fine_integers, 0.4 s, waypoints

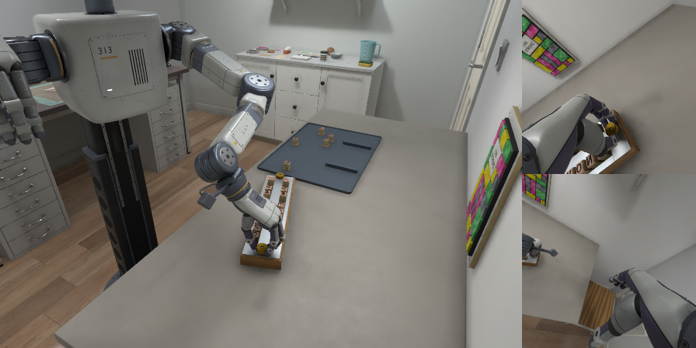R 469 -328 1261, 0 0 -100, 100 0 0, 96, tips 15 -12 123, 21 106 124, 4 106 125, -13 107 122, -28 104 102. L 643 1 912, 0 0 -100, -88 -47 0, 18, tips 15 -30 124, 23 -64 125, 5 -63 125, -10 -42 56, -22 -41 51. Base. Camera 1028 -415 1434, -59 63 -50, 73 69 1
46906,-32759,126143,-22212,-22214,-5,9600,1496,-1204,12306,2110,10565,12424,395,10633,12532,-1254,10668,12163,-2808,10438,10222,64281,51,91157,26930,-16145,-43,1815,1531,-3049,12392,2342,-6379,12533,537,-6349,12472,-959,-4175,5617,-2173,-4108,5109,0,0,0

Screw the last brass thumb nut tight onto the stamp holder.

46929,-32787,126142,-22214,-22213,0,9600,1492,-1200,12307,2112,10562,12425,393,10631,12533,-1256,10666,12164,-2809,10436,10223,64261,50,91248,24002,-20312,-49,295,1630,-4983,11701,2177,-5258,12186,537,-5549,12172,-1059,-4375,5517,-2172,-4207,5109,0,4,-3
